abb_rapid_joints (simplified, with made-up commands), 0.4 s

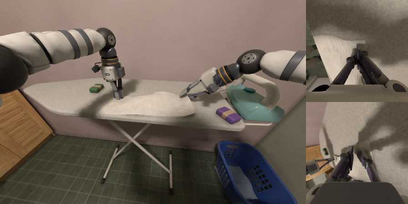R joints 136 43 66 84 -47 -46 53, 563 -117 913, 32 62 -71, -33 -63 -70, 20. L joints 134 21 70 52 -67 -94 -67, 554 202 898, -1 0 -100, 100 -7 -1, 0. Torso joints 379. Camera 152 6 1155, 82 6 -57, 7 -100 0
T_ROB_R: MoveAbsJ [136.4,43.2,66.3,84.4,-47.2,-46.4,53.4], v10, fine, tool0;
T_ROB_R: g_MoveTo 20.1;
T_ROB_L: MoveAbsJ [134.0,21.5,69.6,51.9,-66.8,-93.8,-66.6], v10, fine, tool0;
T_ROB_L: g_MoveTo 0.0;
Set_torso [379.2];

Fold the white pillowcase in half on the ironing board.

T_ROB_R: MoveAbsJ [135.1,43.6,67.5,84.9,-48.8,-46.1,53.9], v30, fine, tool0;
T_ROB_L: MoveAbsJ [134.4,21.5,69.7,51.8,-66.8,-93.9,-66.5], v10, fine, tool0;
T_ROB_L: g_MoveTo 0.2;
Set_torso [376.8];
